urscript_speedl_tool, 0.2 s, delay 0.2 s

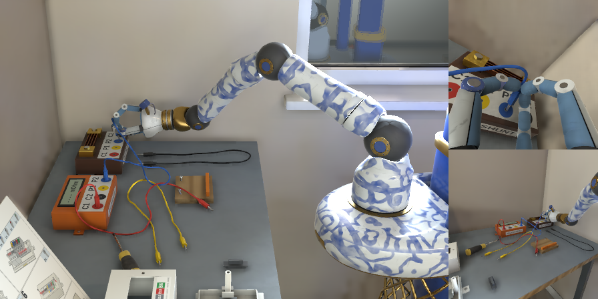R -317 728 1651, -99 12 5, 4 -7 100, 2, tips 0 -13 133, 3 3 132, -7 7 131. Base. Camera 833, 0 44 90, 100 -1 0

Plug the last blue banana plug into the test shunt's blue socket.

speedl(in_tool([-0.018, -0.001, 0.003, 0.00, 0.00, 0.00]), a=5)
rq_move(255)
set_thumb([0.000, 0.000, 0.000])
set_index([0.000, 0.000, 0.000])
set_middle([0.000, 0.000, 0.000])
set_base([0.000, 0.000, 0.00])
